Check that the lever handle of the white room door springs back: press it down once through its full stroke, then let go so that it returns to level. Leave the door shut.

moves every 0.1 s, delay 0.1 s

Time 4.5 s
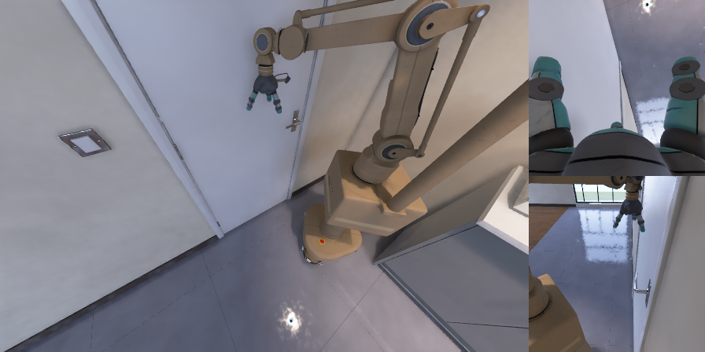C548 R500570424500600500478500403133t500420620i570540620m430540620e602505386

hold
R500502500
R500508500e500508500
R500515500e500517500
R500522500e500522500
R501526500e500521500
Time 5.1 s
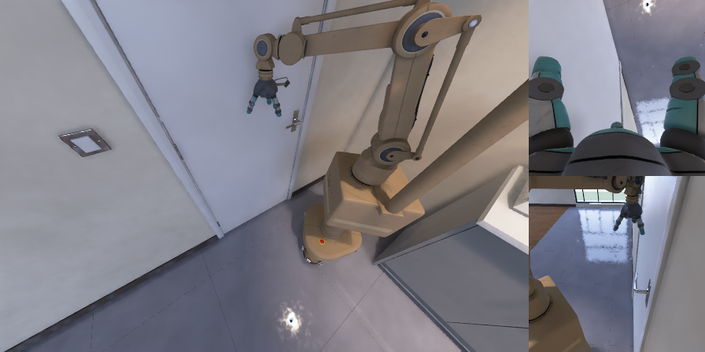C548 R500575424500600500478500403133t500420620i570540620m430540620e601508386

R501524500e500520500
R500519500e500520500
R500519500e500520500
R500519500e500520500
R500519500e500520500
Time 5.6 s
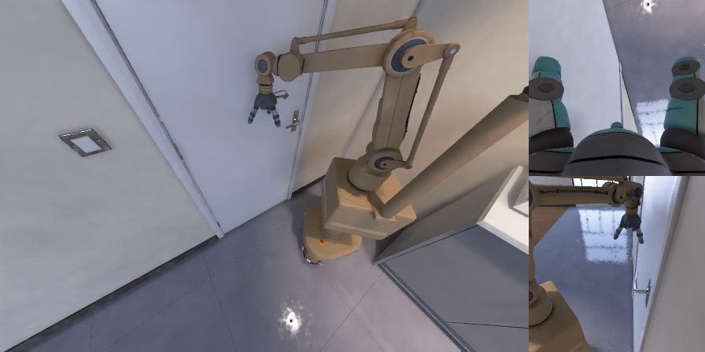C548 R500587424500600500478500403133t500420620i570540620m430540620e601519386

R501518499e500520500
R501516499e501520500
R500511500e501517500
hold
hold
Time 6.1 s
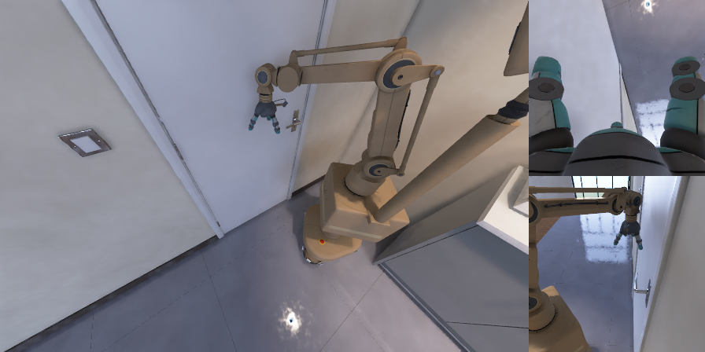C548 R500596424500600500478500403133t500420620i570540620m430540620e602530386

hold
hold
hold
R509502499501504503500
R517503498502507506500
R524504498502510508500
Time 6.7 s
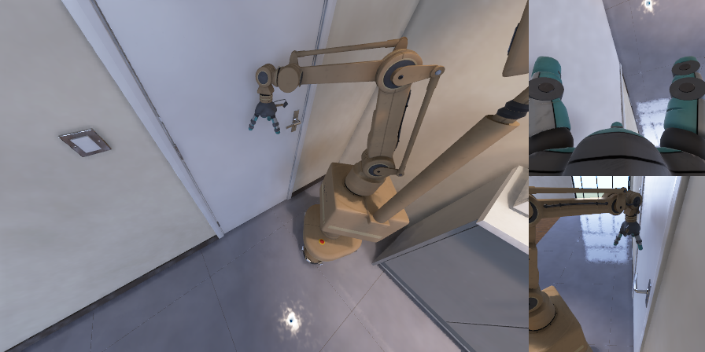C548 R501596424499600501475500403133t500420620i570540620m430540620e604529385

R526506498502513510500
R526506498503514511500
R526506498503514510500
R524506498503513510500
R523506499503513510500
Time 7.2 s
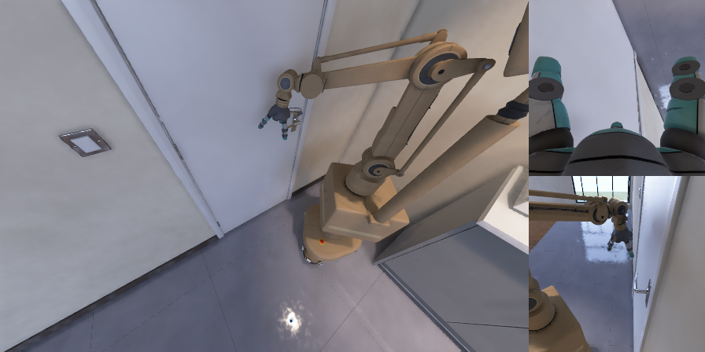C548 R515599423481598508454498411133t500420620i570540620m430540620e623525378

R523506499503514511500
R522507499503514511500
R522507499503514510500
R521507500503514510500
R521507500503513510500
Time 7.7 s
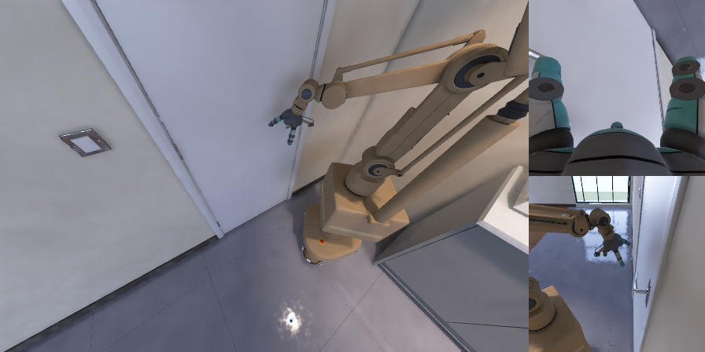C548 R527603423466592520433491426133t500420620i570540620m430540620e641526370

R520507500503513511500
R520507501503514511500
R520508502503514510500
R520509503503514510500
R519509505503514510500
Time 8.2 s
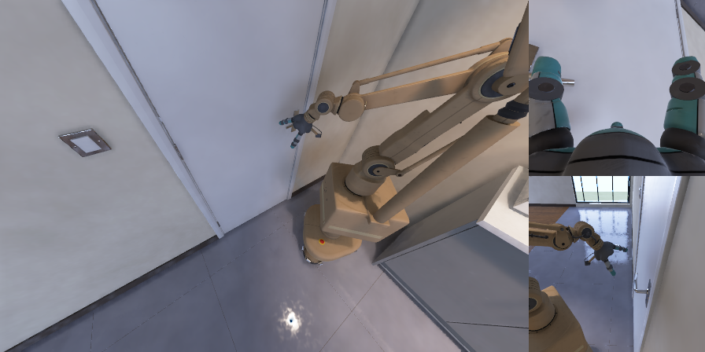C548 R538607423455582535419479445133t500420620i570540620m430540620e656530364

R518509508503513510500
R516509511503513510500
R510507512503511508500
R504504510502508506500
R501502506501504503500
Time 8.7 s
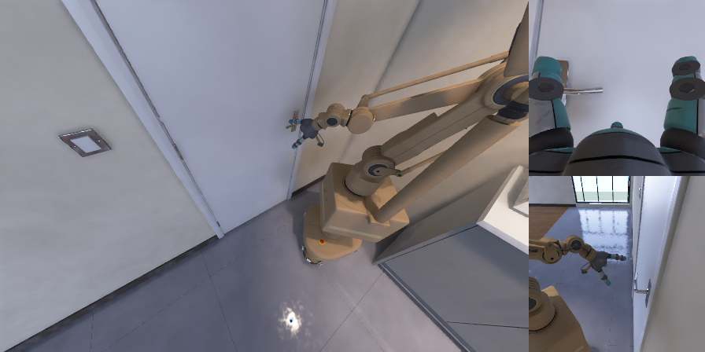C548 R547612428451571550413466464133t500420620i570540620m430540620e663532361

hold
hold
hold
R500504512
R500508524
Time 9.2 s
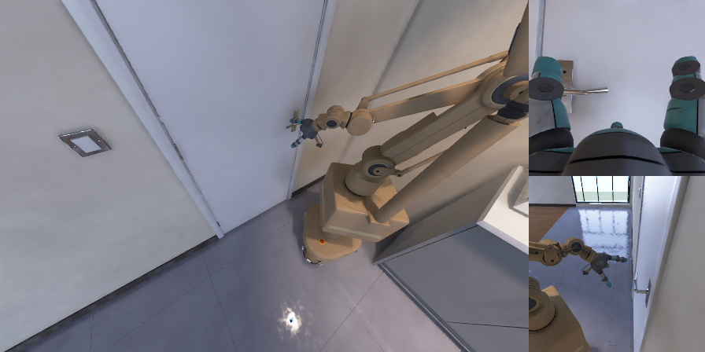C548 R547612430451569553413464466133t500420620i570540620m430540620e662532361

R499512533
R499515536
R499517530
R498519520
R498521509
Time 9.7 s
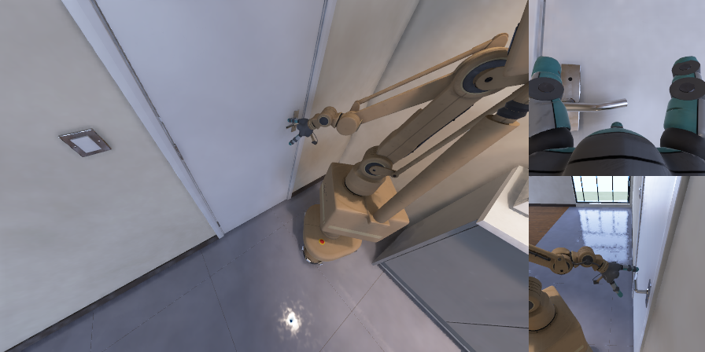C548 R546620446451569552413464466133t500420620i570540620m430540620e645527365

R498522504
R499523502
R500524502
R502524503
R504523504m502499501
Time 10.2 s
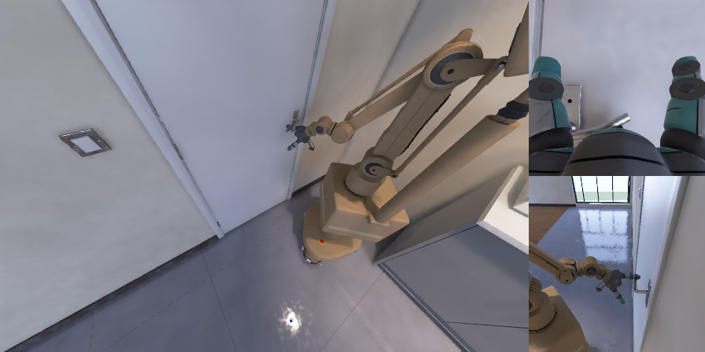C548 R546633448450569553413464466133t500420620i570540620m429541618e630525376

R505520505
R505516505m504498502
R505512505
R504508504m505497503
R502505502
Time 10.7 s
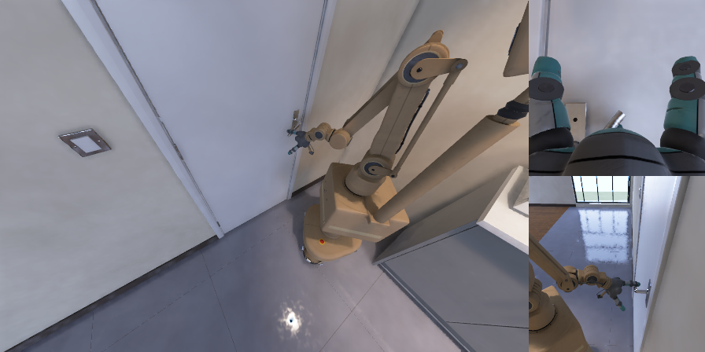C548 R548642451451569553413464466133t500420620i570540620m429541618e618526385

R501502501m505497503
hold
Rm507496504
R500500501m508495505
R497496501m509495505
R494491500
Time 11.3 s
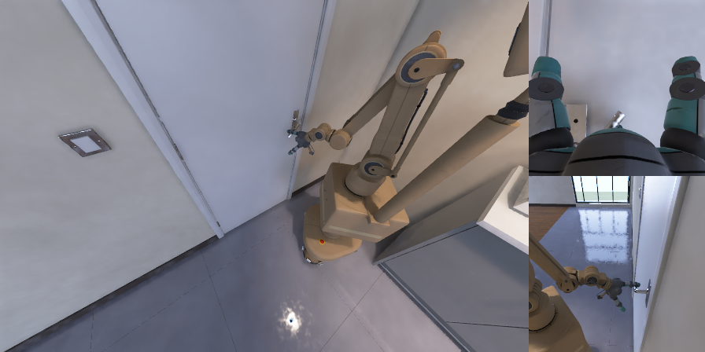C548 R548642451451569553413465465133t500420620i570540620m428542618e617527386

R491484500m508495504
R490478499
R493473500
R496471500m502499501
R499469499m501500500
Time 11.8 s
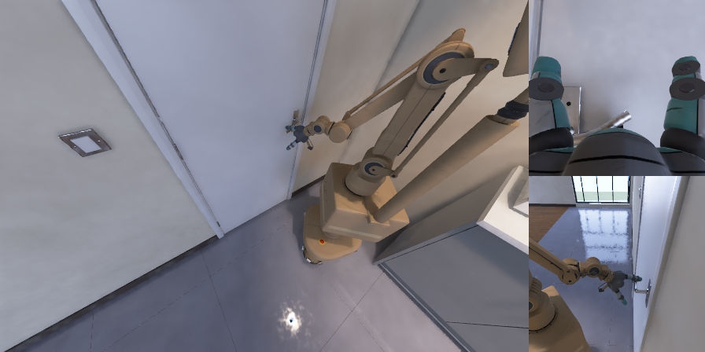C548 R544633451451570553413465466133t500420620i570540620m435538622e627525378

R502468497m499500500
R507471489m498501499
R513474479m496502498
R520479468m497502498
R525484460
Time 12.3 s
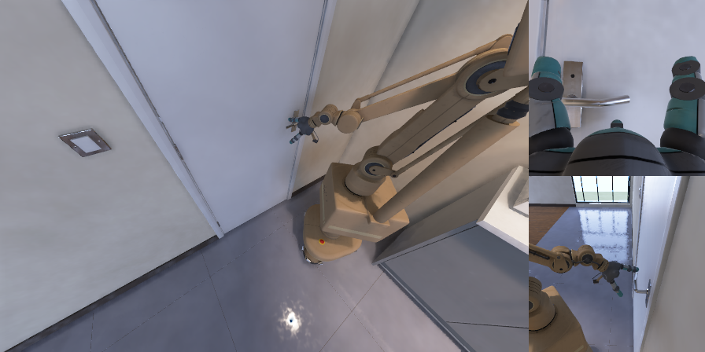C548 R548616444451570552413465467133t500420620i570540620m434538622e646527363

R527487456
R527489456
R522493464
R516495474
R508497486
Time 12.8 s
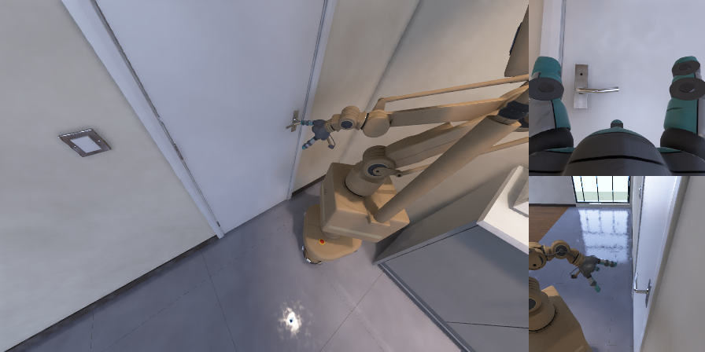C548 R561611423451570553413464466133t500420620i570540620m434538622e680544351

hold
R500500499
hold
hold
hold
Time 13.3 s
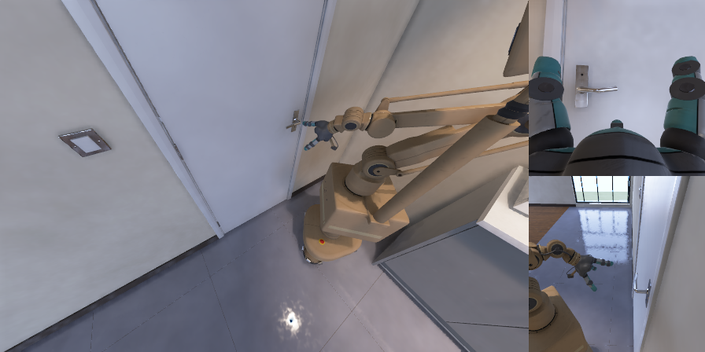C548 R563610421451569553413464466133t500420620i570540620m434538622e686549352

hold
hold
hold
hold
hold
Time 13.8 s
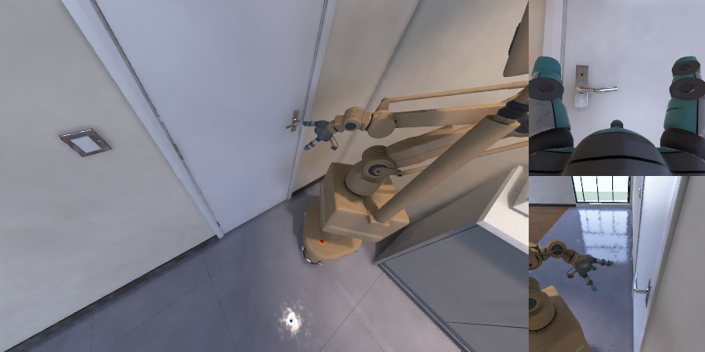C548 R563610421451569553413464466133t500420620i570540620m433538622e687549352

hold
hold
hold
hold
hold
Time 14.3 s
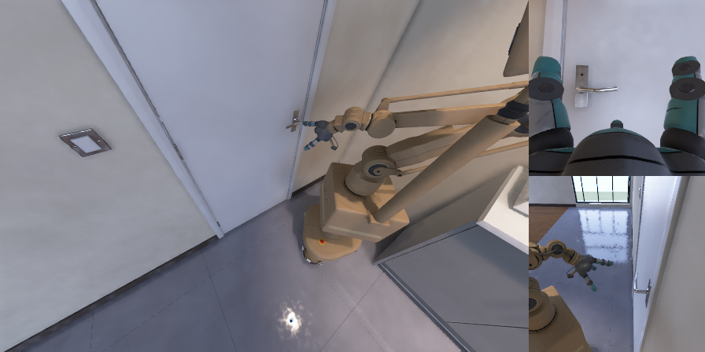C548 R563610421451569553413464466133t500420620i570540620m433538621e687549352

done
